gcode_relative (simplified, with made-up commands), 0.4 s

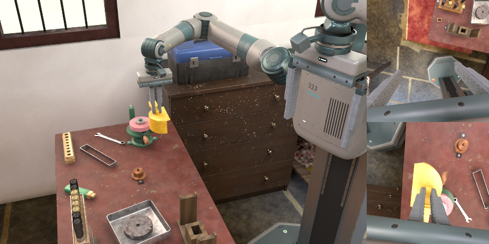R 391 -573 197, 0 1 -100, 93 -37 0, 13. L 501 202 546, 0 0 -100, 0 -100 0, 128. Base. Camera 1123 571 972, -51 -68 -52, -79 61 -1

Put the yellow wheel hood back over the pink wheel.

T1 G91 G1 X28.2 Y-75.8 Z15.8 A0.0 B0.0 C0.0 S0.0
